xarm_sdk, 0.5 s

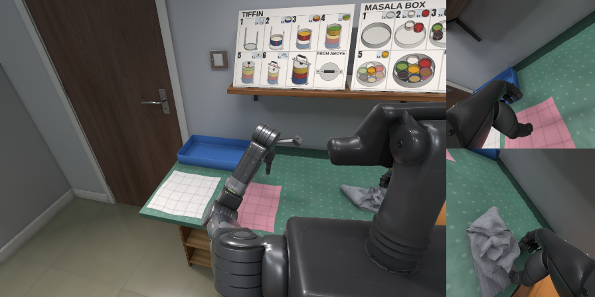R 537 -312 825, 0 0 -100, 94 35 0, 56, tips 15 11 124, 21 82 125, 4 82 125, -12 82 122, -28 84 109. L 550 158 932, 0 0 -100, -100 0 0, 60, tips 15 -9 124, 21 -84 126, 4 -84 125, -12 -85 122, -28 -87 109. Base. Camera -196 194 1509, 82 15 -55, 14 -99 -7
right.set_servo_cartesian([536.9, -312.2, 825.0, -179.8, -0.1, 110.3])
right.set_gripper_position(492)
right.move_thumb(15.4, 11.3, 124.4)
right.move_index(20.9, 81.5, 125.1)
right.move_middle(3.6, 82.1, 125.4)
right.move_ring(-12.4, 82.3, 121.5)
right.move_little(-27.6, 83.7, 109.3)
left.set_servo_cartesian([549.8, 157.9, 932.0, 180.0, 0.1, -90.1])
left.set_gripper_position(534)
left.move_thumb(15.0, -9.1, 124.4)
left.move_index(20.8, -84.4, 125.5)
left.move_middle(3.8, -84.4, 125.4)
left.move_ring(-12.2, -85.0, 121.9)
left.move_little(-28.1, -86.7, 109.3)
base.move(0.0, 0.0, 0.0)

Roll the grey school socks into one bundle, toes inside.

right.set_servo_cartesian([534.1, -293.0, 844.8, -179.8, -0.2, 100.2])
right.set_gripper_position(368)
right.move_thumb(15.4, 19.5, 124.4)
right.move_index(20.9, 74.8, 125.1)
right.move_middle(3.6, 76.3, 125.4)
right.move_ring(-12.4, 75.5, 121.5)
right.move_little(-27.6, 78.7, 109.3)
left.set_servo_cartesian([549.6, 157.8, 932.2, 180.0, 0.0, -90.1])
left.set_gripper_position(533)
left.move_thumb(15.0, -9.2, 124.4)
left.move_index(20.8, -84.6, 125.5)
left.move_middle(3.6, -83.9, 125.5)
left.move_little(-28.0, -86.8, 109.2)
base.move(0.1, -0.1, 0.0)
